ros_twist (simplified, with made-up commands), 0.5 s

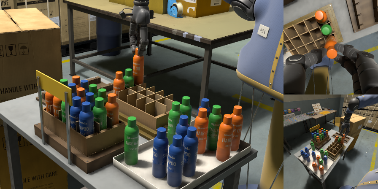R 611 -246 251, 0 -2 -100, -16 -99 2, 16, tips 0 -20 177, 15 18 178, -15 18 178. Base. Camera 1288 1063 706, -43 -81 -40, -89 46 3

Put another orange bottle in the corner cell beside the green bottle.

twist: {linear: {x: 0.000, y: -0.001, z: -0.133}, angular: {x: 0.00, y: 0.00, z: 0.00}}
gripper: {position: 0.001}
thumb: {thumb_x: 0.000, thumb_y: 0.000, thumb_z: 0.000}
index: {index_x: 0.000, index_y: 0.000, index_z: 0.000}
middle: {middle_x: 0.000, middle_y: 0.000, middle_z: 0.000}
cmd_vel: {linear: {x: 0.000, y: 0.000}, angular: {z: 0.000}}
